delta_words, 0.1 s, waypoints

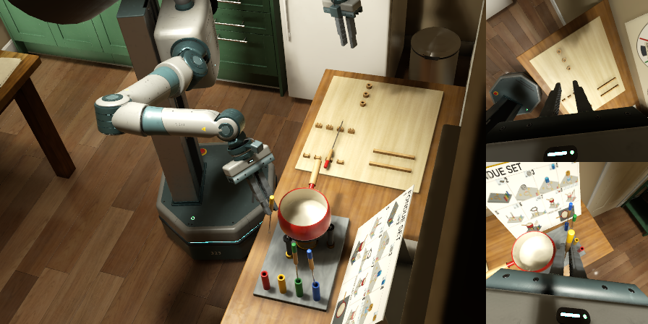R -96 1308 1012, 32 84 -44, -82 1 -57, 11. L 196 1318 1710, 14 98 -14, 71 -20 -68, 30. Base. Camera 1588, -10 74 67, 99 13 0

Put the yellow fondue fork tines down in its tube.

R right 5 up 6 near 88 tipnear 6 ccw 5 tipright 4 close 11 L right 0 B500500500
